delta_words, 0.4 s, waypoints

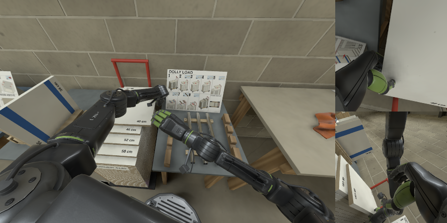R -34 396 310, -46 51 73, -69 -72 6, 57, tips 15 11 124, 21 83 125, 3 82 126, -12 82 122, -28 84 110. L -115 550 665, -61 32 73, -44 -90 3, 13, tips 9 -34 123, 23 -59 126, 3 -65 128, -12 -71 122, -28 -56 109. Base. Head 21 46. Camera 633, 0 72 70, 100 0 0

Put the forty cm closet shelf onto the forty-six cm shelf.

R right 0 open 1t500500500m500500500r500500500l500499500 L right 1 down 3 tipnear 1 tipright 3 open 9t499506500i501494500m501494500r500494500l500494500 B500500500
